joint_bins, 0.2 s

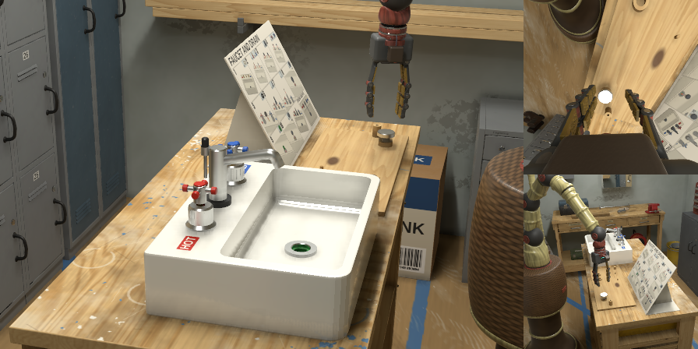R joints 15 7 31 102 -1 38 -150, 525 -132 980, 3 -2 -100, 69 72 1, 60. Torso joints 246. Base. Camera -469 1630 1606, 57 -73 -37, -79 -62 2

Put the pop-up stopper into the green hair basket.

136 138 129 120 128 125 121 117 128 128 128 128
